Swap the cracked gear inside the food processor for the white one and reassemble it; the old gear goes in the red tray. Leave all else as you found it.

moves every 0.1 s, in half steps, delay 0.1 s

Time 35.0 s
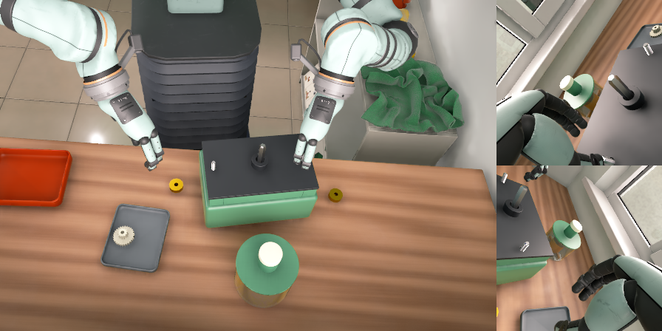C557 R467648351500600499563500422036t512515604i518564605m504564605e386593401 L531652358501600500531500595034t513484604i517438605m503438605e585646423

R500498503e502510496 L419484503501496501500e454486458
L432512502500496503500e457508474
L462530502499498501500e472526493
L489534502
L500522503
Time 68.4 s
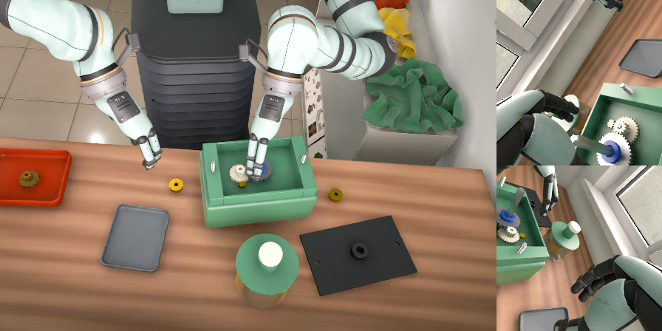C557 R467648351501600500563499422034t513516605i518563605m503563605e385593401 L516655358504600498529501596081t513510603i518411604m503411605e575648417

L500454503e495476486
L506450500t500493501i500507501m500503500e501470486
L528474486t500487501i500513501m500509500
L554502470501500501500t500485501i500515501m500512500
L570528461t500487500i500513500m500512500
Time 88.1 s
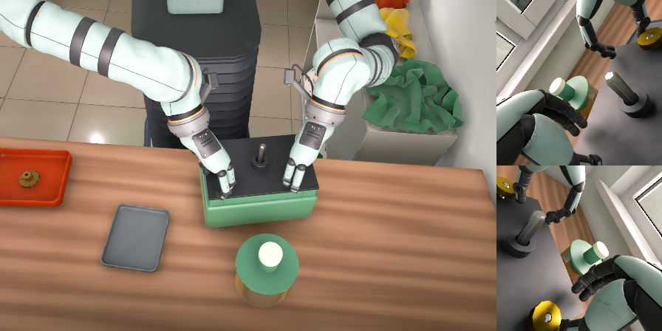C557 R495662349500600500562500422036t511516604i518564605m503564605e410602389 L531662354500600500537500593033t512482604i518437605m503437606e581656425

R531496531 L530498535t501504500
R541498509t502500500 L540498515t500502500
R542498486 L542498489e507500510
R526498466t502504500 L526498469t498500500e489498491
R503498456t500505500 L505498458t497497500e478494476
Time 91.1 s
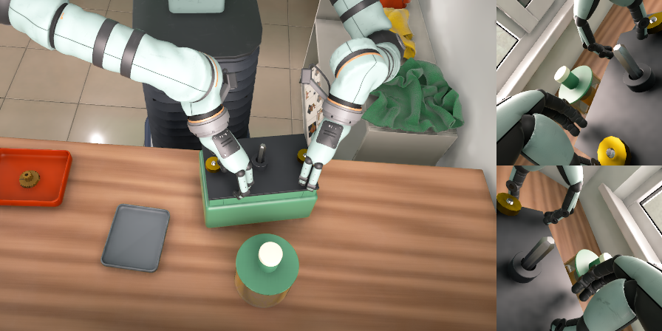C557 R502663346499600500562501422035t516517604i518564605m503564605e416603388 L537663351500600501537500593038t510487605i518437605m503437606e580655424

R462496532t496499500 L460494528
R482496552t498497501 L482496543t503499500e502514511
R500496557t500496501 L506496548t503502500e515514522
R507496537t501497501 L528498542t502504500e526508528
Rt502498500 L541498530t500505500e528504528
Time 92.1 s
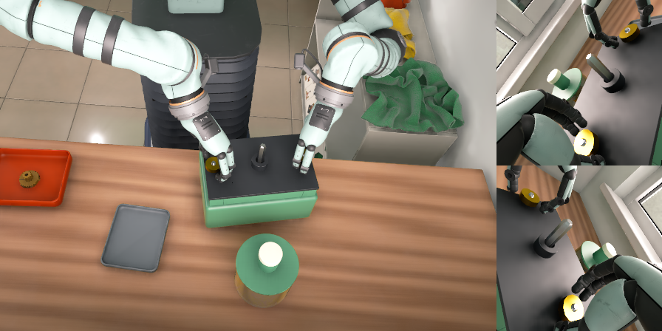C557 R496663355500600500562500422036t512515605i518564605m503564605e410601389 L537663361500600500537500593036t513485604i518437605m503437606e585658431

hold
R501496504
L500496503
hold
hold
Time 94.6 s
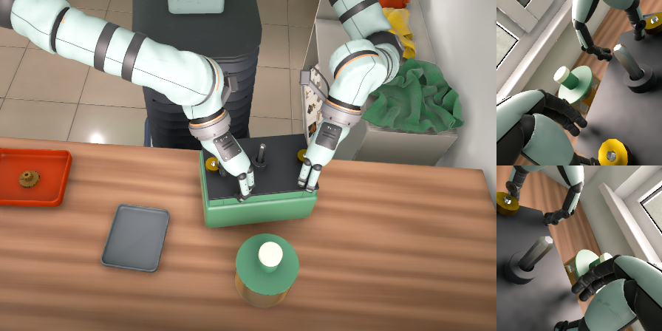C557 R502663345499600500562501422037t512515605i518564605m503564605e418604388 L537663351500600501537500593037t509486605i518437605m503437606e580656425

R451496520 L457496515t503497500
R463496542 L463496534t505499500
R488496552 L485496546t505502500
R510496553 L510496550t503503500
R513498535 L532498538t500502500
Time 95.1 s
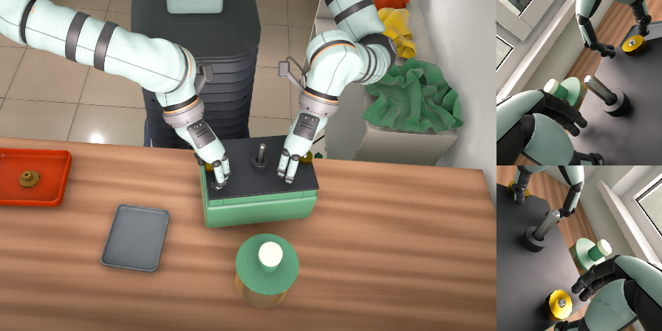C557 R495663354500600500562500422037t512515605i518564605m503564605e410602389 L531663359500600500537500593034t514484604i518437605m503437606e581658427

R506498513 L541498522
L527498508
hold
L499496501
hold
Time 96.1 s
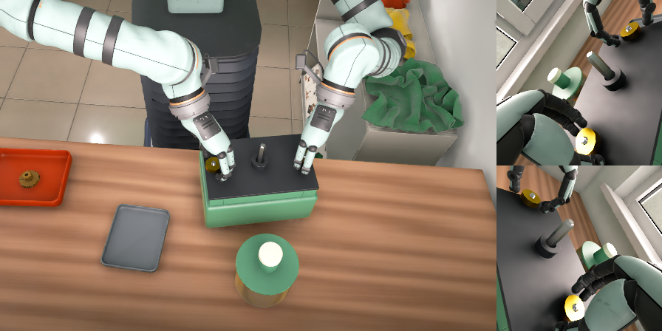C557 R496663356500600500562500422037t512515605i518564605m503564605e410602389 L539663360500600500537500593035t513485604i518437605m503437606e585658430

L502496458e476494476
L488496460499500499500e472492472
L470496473t501496500
L458498492t502496500
L457496512t503496500
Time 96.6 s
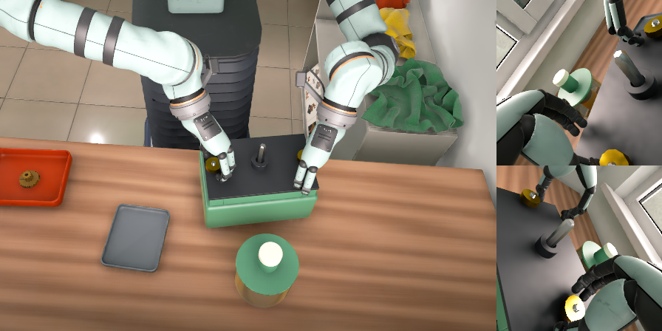C557 R496663356500600500562500422037t512515605i518564605m503564605e410602389 L535663351500600500537500593035t507484604i518437605m503437606e579657424

L462496532t507499500
L484496547t505502500
L509498551t502503500
L531498537t499502500
L541498522e523506525
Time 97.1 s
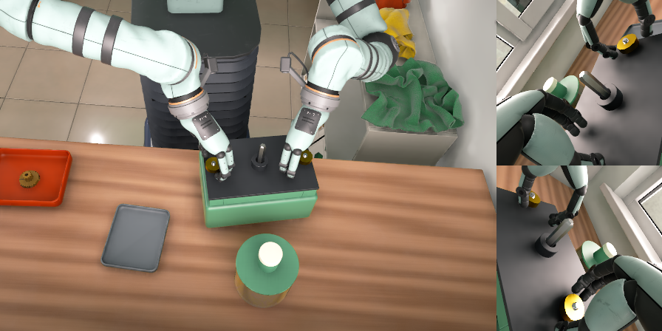C557 R496663356500600500562500422037t512515605i518564605m503564605e410602389 L533663361500600499537500593035t514484604i518437605m503437606e583658429

L528498510
hold
hold
L497496503
hold
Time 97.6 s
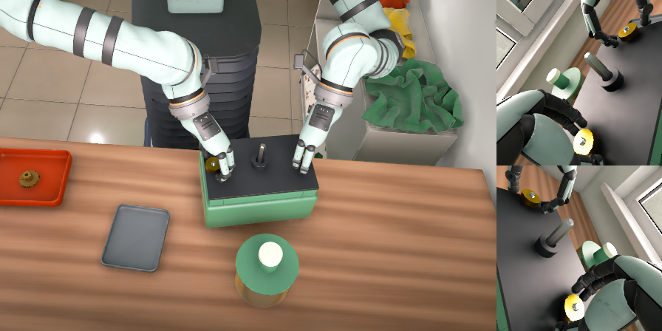C557 R496663356500600500562500422037t512515605i518564605m503564605e410602389 L537663362500600500537500593035t513485604i518437605m503437606e585659431

hold
R500496503500484500500t501502500i500499500m501499500 L499496501500470500500t500499500m500501499
R499496501500468500500t501507499i500496499m501498499 L499496501500438500500t500494500i500503500m501503499e491494487
R497498503500462500500t501502500i500499500m500499500 L497496500500428500500t500499500i499500500m500501500
R497498503499464499500t500507499i500496500m500497500 L497496500499434499500t500495500i500503500m500502500
R499496501500478497500t500498500i500500501m500499500 L499496501497458500500t500502500i500501500m500500501
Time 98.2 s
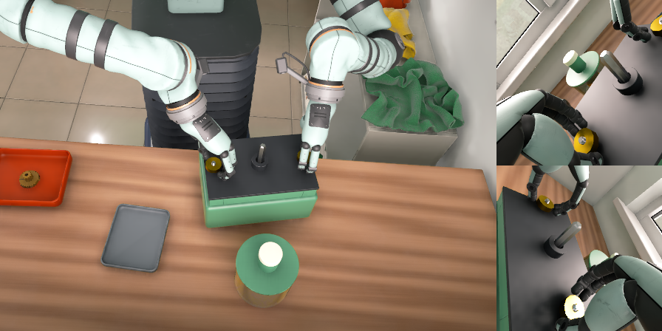C557 R496663356499600500578500438031t513518604i518562605m503563605e408603390 L537663361500600500495500600031t513482604i518438605m503438605e583657427

R499496501501492499500
L500496503500498500500
Rt500502500i500496499m500498500 Lt500498500i500502500m500503499
Rt500504500i500494499m500496500 Lt500496500i500504500m500506499
R498498504i500494500
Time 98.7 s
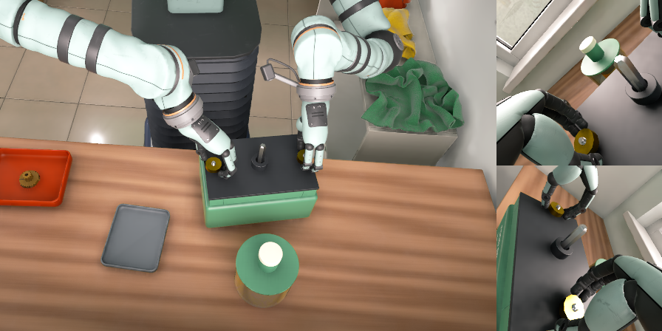C557 R496663356500600500582500443029t513518604i518559605m504561605e407604390 L537663361500600500483500598029t513482604i518440605m503440605e582656427

Rt500504500m500496500 Lt500496500i500504500m500505500
Rt500498500i500501500m500496500 Lt500497500i500504500m500499500
Rt500501500i500498499m499500500 Lt500501500m500499500
Rt500507499i500494499m500499500 Lt500498500i500501500m500502500
Rt501510498i500492498m500498499 Lt500492498i500504499m500504499
Rt500507499i500494499 Lt500493498i500503499
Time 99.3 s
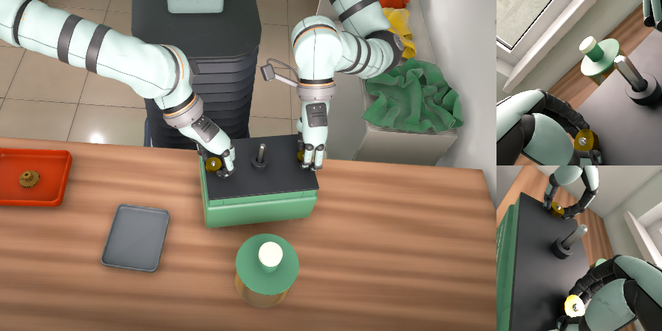C557 R496663356500600500582500443023t513521604i518556605m503557605e407604390 L537663361500600500483500598022t513479604i518444605m503443605e582656427

Rt500508498i500493498 Lt500492498i500504499
R499498501500506500500 L500496503500506500500i499505499m500503499
R499498501500530500500 L498496504501540501500t500492499m500504499e508512515
R500496503499558501500 L498498504501576501500
R501496501499572501500 L501498504500592500500t500491498i500506498e513512520
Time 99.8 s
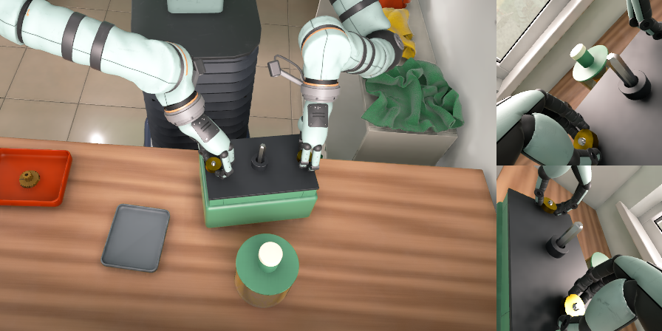C557 R496663356500600500567500426022t512522604i519555605m503557605e410602389 L537663362500600500512500599021t513477604i517444605m503444605e584658430

R500498500500574500500 L501496504500596500500t500490497i500507498m501505498
R497496500500572500500 L500498503500596500500t499489497i500508498e497500497
R497496500500572500500 L500498503500596500500i500509498m501506498
R497498500499574501500e561492499 L498496504500596500500t497489497e484484474
R496496501499568501500t501505499i499496499 L498496504500588500500t497492498i500507498m500504499
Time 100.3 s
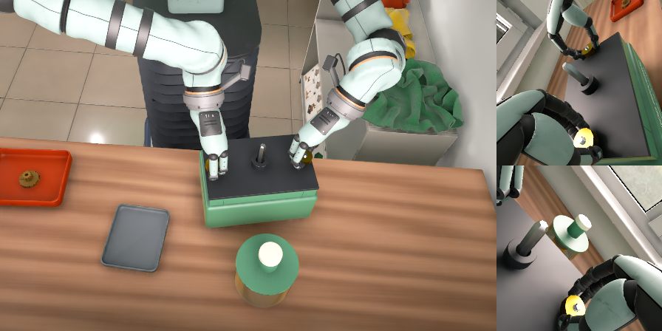C557 R497663355500600500504500400021t513522604i519554605m503557605e424598389 L538663362500600500586500551020t516476604i518443605m503444605e584656428

R497496503500542500500t500502500i500499500m500499500 L498496504500556500500t498497499i500502499m500502499
Rt500499500i500501500m500501500 Lt498501500i500499500m501500500
Rt500499500i500502500m500502500 Lt498502500i500497500m500499499
Rt500498500i500502500m500502500 Lt498502500i500497500m500499499
Rt500497500i500502500m500503500 Lt498502500i500497500m500498500
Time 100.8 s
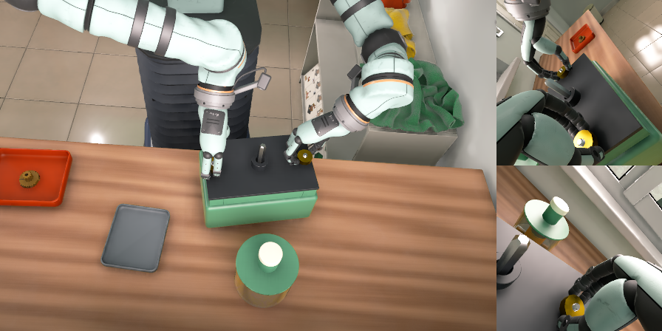C557 R496663355500600500485500401026t513520604i519557605m503559605e428597389 L538663362500600500596500529025t516479604i518442605m503441605e583654426

Ri500502500 L499496501t499503500i500497500m500497500
Ri500502500
Ri500503500 Lt499502500
Rt500499500i499503500 Lt498502500
R497496503500496500500i499502500 L499496501500494500500
R497496503500470500500 L499496501500460500500t498501500i500499500
R497498503500442500500 L497498503499424499500e509526527
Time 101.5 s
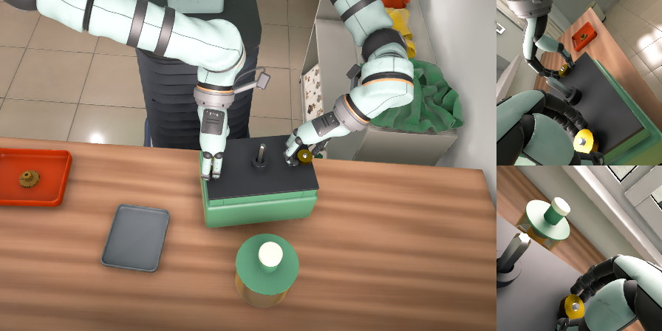C557 R497663355500600500495500400031t513518604i518561605m503561605e426597389 L538663362500600501591500541031t514482604i518439605m503439605e584655427

R497496503499428499500 L494496503499408499500
R496496504499426499500 L493496501499406501500e505514517
R497496503500426500500 L497498500499406501500
R499498501501428499500 L497498500500406500500e495496491
R497498503501428499500 L497496500500404500500
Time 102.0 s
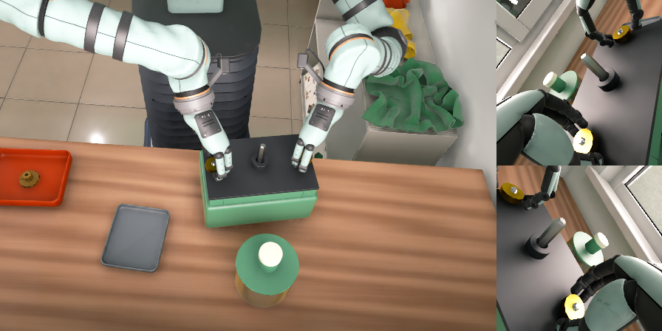C557 R496663356499600500560500420031t512518604i518561605m503561605e411601389 L537663362500600500525500597031t513483604i518438605m503439605e586657431

R497496503501432499500 L499496499499410501500e480486469
R499496501500458497500 L500494500497444500500
R499496501499486499500
hold
R501498504500500500500t500502500i500497500m500497500 Lt500498500i500502500m500502500
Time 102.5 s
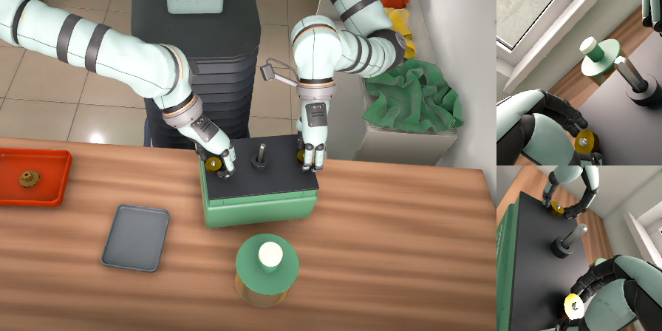C557 R496663356500600500582500443031t512518604i518561605m503561605e407603390 L537663361501600499483501598031t513483604i518438605m503439605e583655426

R500498503t500504500i500495500m500495500 L500498503501500501500t500495500i500504500m500504500
Ri500495500 Lm500504500
Rt500504500i500495500m500498500 Lt500496500i500504500m500504500
Rt500499500i500499500 Lt500499500i500504500m500504500
Rt500504499i500496499m500498499 Lt500501500i500504500m501500500
Rt501510498i500493498m500496499 Lt500497500i499501500m501500500
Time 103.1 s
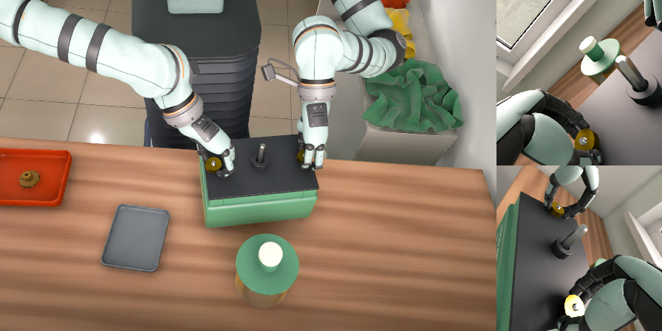C557 R496663356500600500582500443023t513522604i518556605m503557605e407603390 L537663361500600500483500598023t513479605i518443605m504443605e583655426

Rt501513497i499491498m500495499 Lt500491498i499503499m500502499
Ri499492498 Lt501487497i499506498m500504499
Rt501512497i499491497m501495498 Lt501491498i500505499m500503499
Ri500490497 Lt501491498i500506499m500504499
hold
R500498503500504500500 L497496503500506500500
R500498503500530500500 L498498504500540500500
R500496503500558500500 L500498506500576500500
R501496501500572500500 L501496504500592500500e510516523
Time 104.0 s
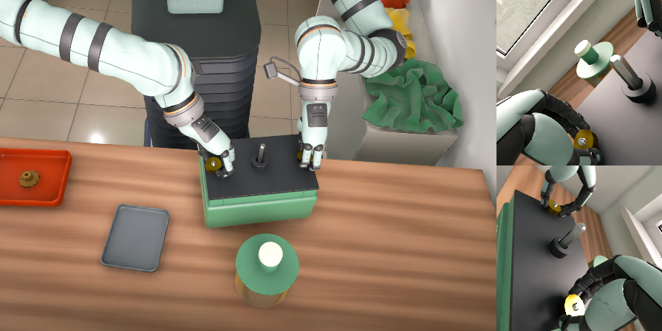C557 R496663356500600500572500431022t512522604i518556605m504557605e410601389 L537663362500600500504500600020t514477604i518444605m503443605e586656430

R500498500500574500500 L501496504500596500500t498490498i499507498m501505499
R497496500499574501500t504511497i499493498m500495499 L498498504500596500500t495490497i500509497m501506498e497502500
R497496500499574501500t502508498i499496499m500496499 L503498503500596500500t493491497
R497498500500574500500t502509498i499495499m500495499e561494499 L504496502500596500500t491492497m500507497e484484474
R497498500500568500500t501507499i499496499m500496499 L504496499500588500500t492495498i500504499m500505498
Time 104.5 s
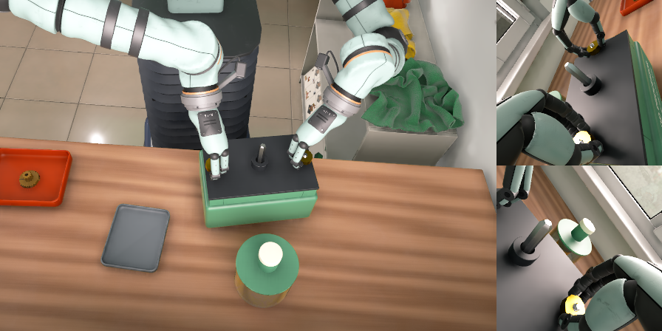C557 R497663356500600500511500401020t513523604i519555605m504557605e424597389 L537663362500600500581500559017t519473604i518445605m503443605e585656429

R496496501499542501500t501503500i500498500m500498500 L503496500500556500500t498498500i499502500m500502500
R496496501499516501500t501500500i500501500m500500499 Lt501501500i500499500m501499500
Rt501500500i500502500m500501500 L499496501t501502500i500498500m501499500
Rt501499500i500502500m500502500 Lt500503500i500498500m500498500
R497498503t501499500i500502500m500503500 L499496501t500503500i500497500m500498500
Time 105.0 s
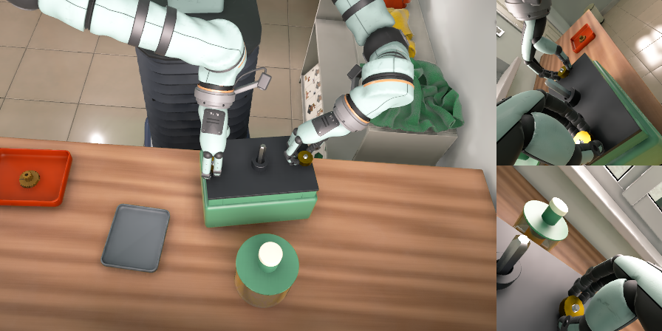C557 R496663355500600499485499401025t512521604i519557605m504559605e429596389 L537663362500600500596500529018t520474604i518445604m504441606e584653426

Rt501498500i500503500 Lt500504500i500496500m500496500
Rt501498499 Lt497506501i500496501m500498500
Rm500501500 Lt495505501i500496501
Rt500499500i499502500 Lt495504501
Lt496503500
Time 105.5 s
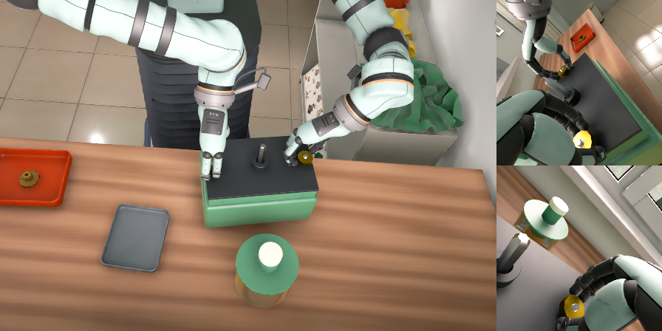C557 R496663355500600500485500401030t513518604i519560605m504561605e429596389 L538663362500600500596500529029t516480604i518440605m503438606e584653426

Rt500499501
Lt498501500
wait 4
L497496503
R496498501
hold
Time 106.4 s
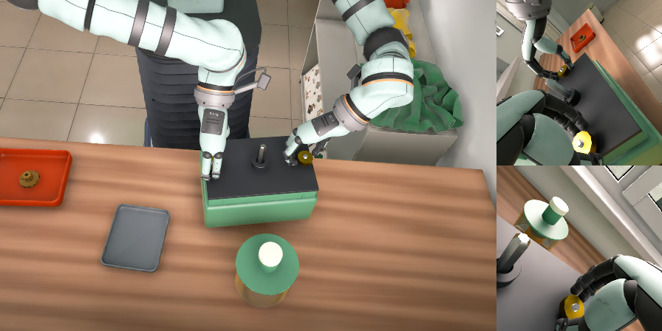C557 R496663355500600500485500401032t513517605i518561605m504562605e429596389 L537663362500600500596500529031t513483605i518439606m503438606e584653426

R497496503
hold
R499494501t500498500i500502500m500502500 L497494503t500502500i499497500m500498500
R499482501 L497482503
R499468501 L499468501t500502500i500498500
R498466504 L499466501
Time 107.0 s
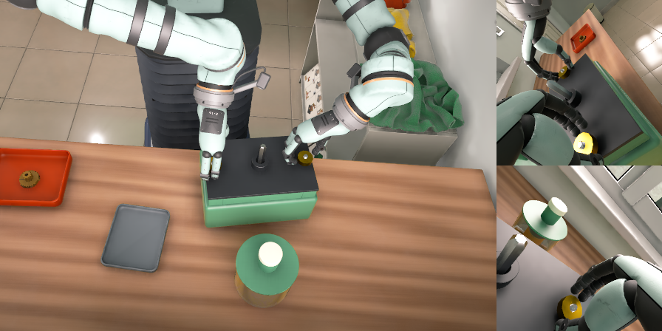C557 R496661355500600500485500401035t513516605i518563605m504563605e428594390 L537661362500600500596500529035t513484605i517437606m503437606e585651425

R497470503 L499470501
R497480503 L497480503
hold
hold
hold
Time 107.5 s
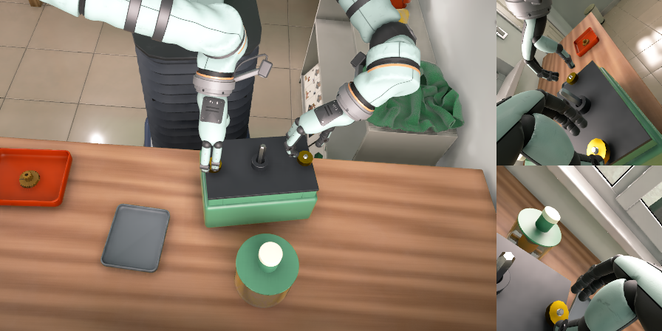C557 R496656355500600500485500401035t513516605i518563605m504563605e428592390 L537656362500600500596500529036t513485605i518436606m503436606e585648424

R499498501500492500500 L499498501500492500500
R499500501500482500500 L499498501500482500500
R497500503500474500500 L499500501500472500500e500516508
R497500503501468499500 L499500501499466501500
R496500501501468499500 L500500500499464501500
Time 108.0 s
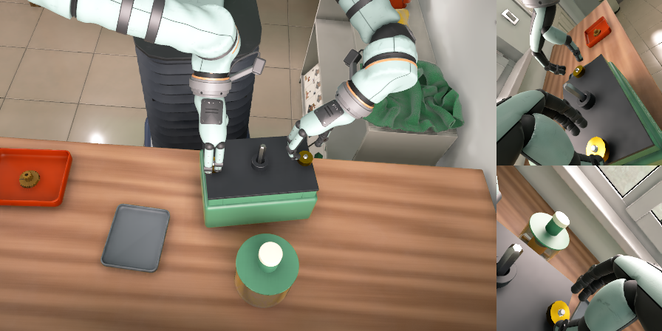C557 R496656355500600500504500400035t513516605i518563605m504563605e423593390 L537657362500600500588500547036t513485605i518436606m503436606e586651426

R496502501500466500500 L500500500500464500500
R499502501500466500500 L499500501500464500500
R499502501500466500500 L499502501500464500500
R497502503500466500500 L500502500500464500500e500510506
R497500503500466497500 L500500500500464500500
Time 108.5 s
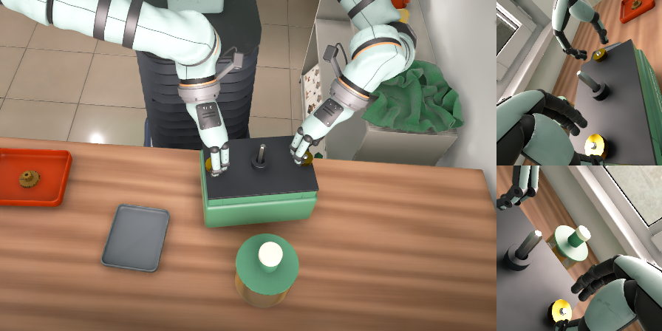C557 R496658355499600500535500407035t513516605i518563605m504563605e415596390 L538658361499600500566500575036t513485605i518436606m503436606e588652429

R497502503501468499500 L497500500500464500500
R499502501500468500500 L497500500499464499500
R499504501500472500500 L500502503499470499500
R499506501500480500500 L501506501500476500500
R497516503500490500500 L500516500500486500500
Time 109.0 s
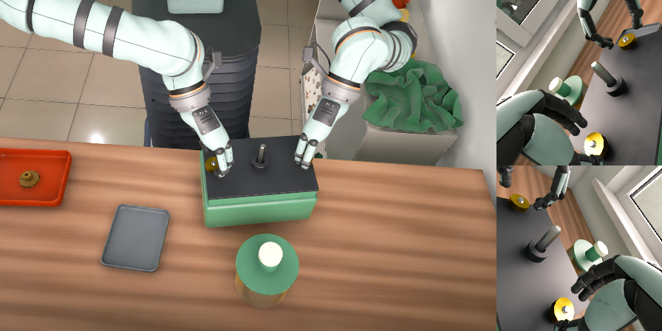C557 R496659355500600500559501419035t513516605i518563605m504563605e411599390 L538659361500600500541500591036t513485605i518436606m503436606e589652430

R497524503501496499500 L500524500e488524508
R500516503 L499518501
R500504503
hold
hold
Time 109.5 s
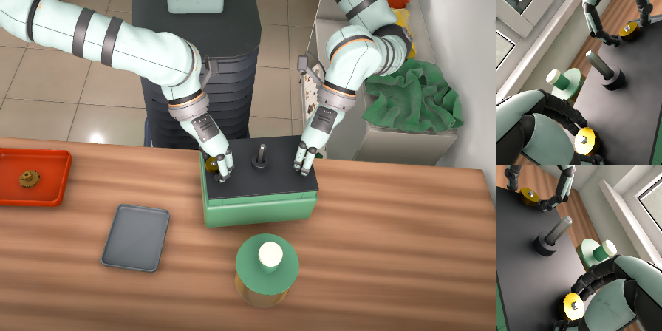C557 R496663355500600501561501420035t513516605i518563605m504563605e410602389 L538663361500600500539500592036t513485605i518436606m503436606e588656431

R499474501 L500474503
R499452499t500498500i500502500m500502500e497488503 L499452499t500502500i500498500m500498500
R501456486500506494500t500492500i500508500m500508500e499494501 L499454484501492507500t500508500i500492500m500493500
R501472469503514489500t500490500i500510500m500509500 L500470467502484514500t500510500i500491500m500491500
R502490452506518483500 L499488455502480517500
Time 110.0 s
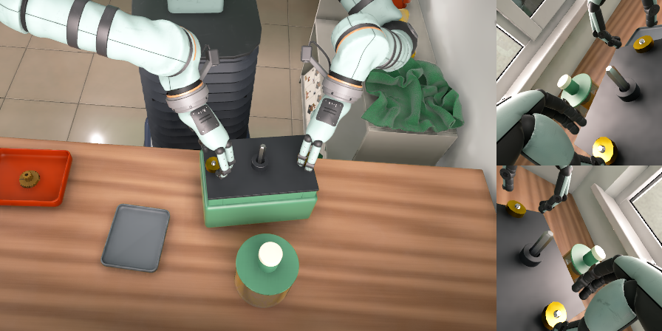C557 R496655352504600502556499417048t513510605i518570605m504570605e410600390 L538655357494600500534501594048t513491605i518430606m503430606e588650427

R504504439508522479500 L501502445502476520500t500504500
R505516434507524478500 L502514436502472523500
R506518429507524478500 L502518434499472523500
R505520431507524478500 L500520435499472523500e458516481
R505522434507524478500 L502520436500472521500e457514480
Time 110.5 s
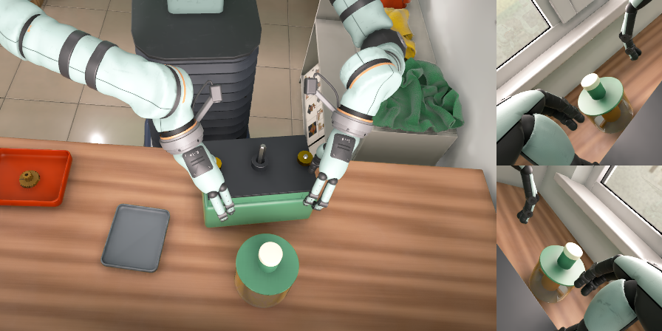C557 R499659333525597507537497407055t513505605i518573605m504573605e414610388 L538659339474596499509504600055t512495605i518427606m503427606e579653422

R505524434507524478500 L501524439500472521500e460508480
R506526432505524476500 L500528438499472523500
R506528432505522479500 L502530434499474523500
R506530435505522482500 L502534434500476521500
R505522455502518485500 L501526453501480516500
